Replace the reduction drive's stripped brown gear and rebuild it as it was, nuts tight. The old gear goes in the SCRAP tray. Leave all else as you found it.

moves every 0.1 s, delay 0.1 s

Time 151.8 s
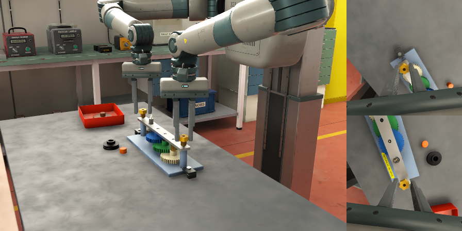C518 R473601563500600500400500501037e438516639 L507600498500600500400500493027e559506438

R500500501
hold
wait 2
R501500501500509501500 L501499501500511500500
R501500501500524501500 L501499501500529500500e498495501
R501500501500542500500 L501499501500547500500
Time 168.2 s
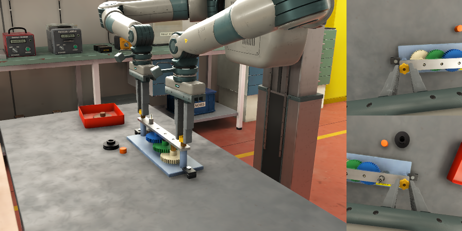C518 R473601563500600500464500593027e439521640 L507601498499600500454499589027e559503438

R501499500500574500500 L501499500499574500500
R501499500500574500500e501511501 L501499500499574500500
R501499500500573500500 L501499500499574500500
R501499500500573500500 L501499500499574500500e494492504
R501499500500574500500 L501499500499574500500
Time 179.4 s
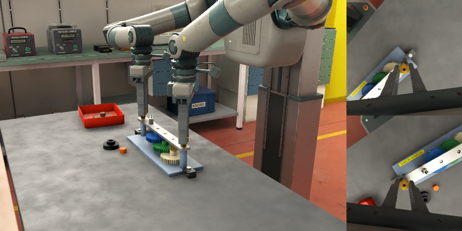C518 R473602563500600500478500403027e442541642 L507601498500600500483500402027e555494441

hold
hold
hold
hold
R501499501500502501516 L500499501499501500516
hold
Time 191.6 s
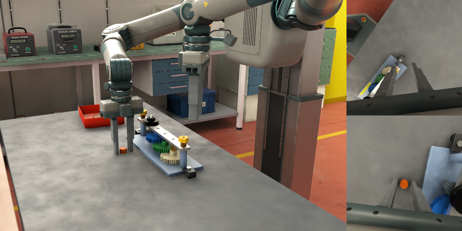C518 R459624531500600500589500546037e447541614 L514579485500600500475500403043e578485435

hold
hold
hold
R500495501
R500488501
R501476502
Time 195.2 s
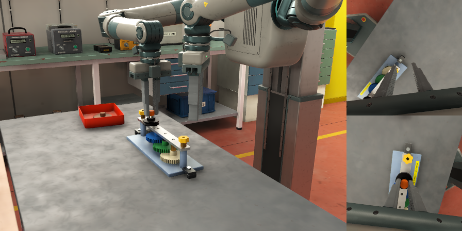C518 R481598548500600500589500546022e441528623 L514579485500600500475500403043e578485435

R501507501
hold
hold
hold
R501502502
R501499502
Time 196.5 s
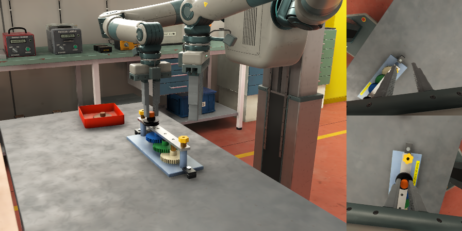C518 R481598548500600500589500546022e442529623 L514579485500600500475500403043e578485435

hold
R500499501
R500495501
R500486501
R499472504
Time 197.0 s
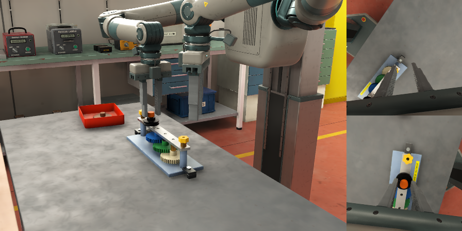C518 R481598548500600500588500547037e442529623 L514579485500600500475500403043e578485435

R496458509
R491452519
R485454531
R484463535e493475539
R485473532e495479535
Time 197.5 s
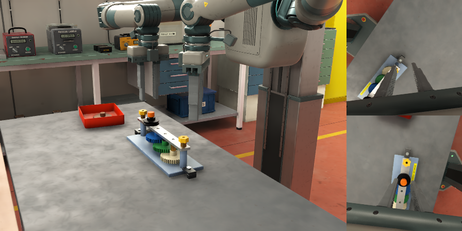C518 R478583552500600500588500547037e440519628 L514579485500600500475500403043e578485435

R490482523e497488526
Re499493512
hold
R500499502
hold
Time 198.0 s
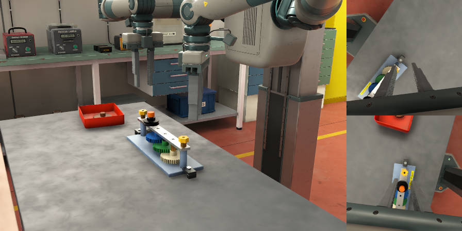C518 R474576561500600500588500547037e438514638 L514579485500600500475500403043e578485435

hold
hold
hold
hold
hold
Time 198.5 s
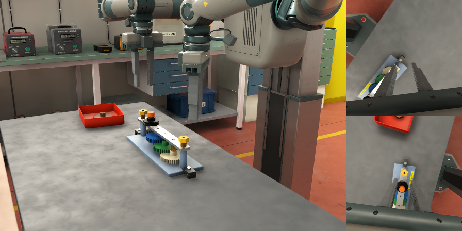C518 R474575561500600500588500547037e438513638 L514579485500600500475500403043e578485435

hold
hold
hold
hold
hold
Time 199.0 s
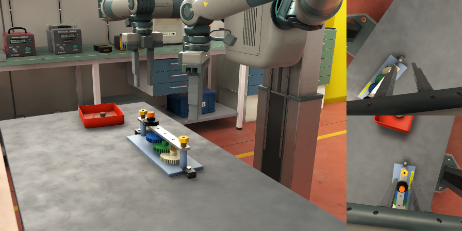C518 R474575561500600500588500547037e438513638 L514579485500600500475500403043e578485435

done
